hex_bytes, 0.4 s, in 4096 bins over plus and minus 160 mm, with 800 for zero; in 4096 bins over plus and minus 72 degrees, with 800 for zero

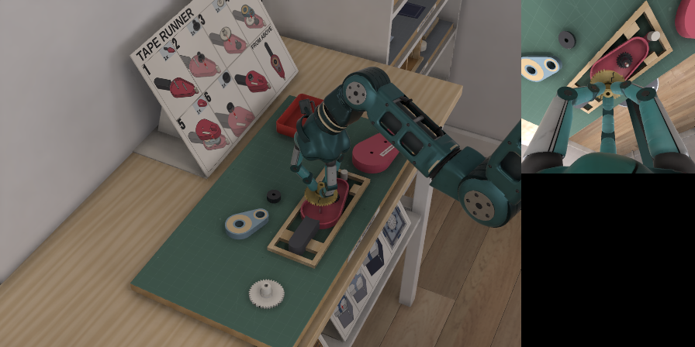R 80 996 1032, 1 100 0, 97 0 -22, 10, tips 0 -14 152, 12 7 152, -11 7 152. Camera 1098, -2 68 73, 100 3 0

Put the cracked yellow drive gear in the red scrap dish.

99079478483681A865FFF800800800800800800800800800
